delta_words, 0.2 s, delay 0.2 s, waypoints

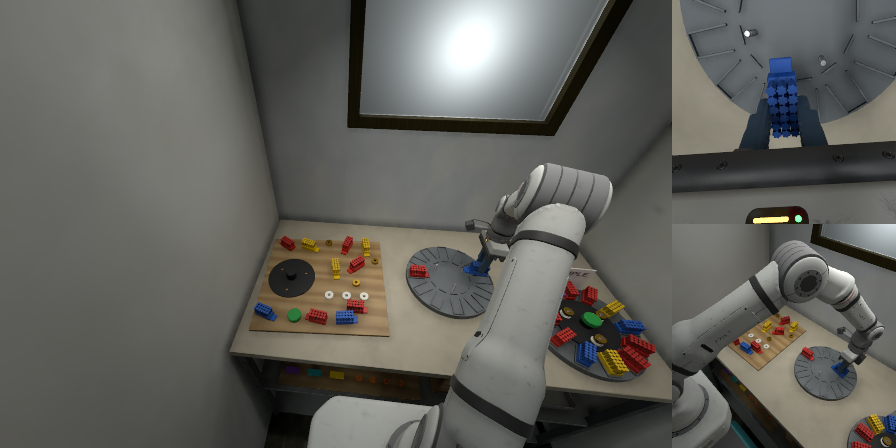R 481 689 549, -7 99 -11, 20 12 97, 25. Base. Camera 807, 0 67 74, 100 0 0

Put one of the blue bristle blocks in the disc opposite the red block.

R right 40 down 13 away 11 ccw 6 close 8 B499500501
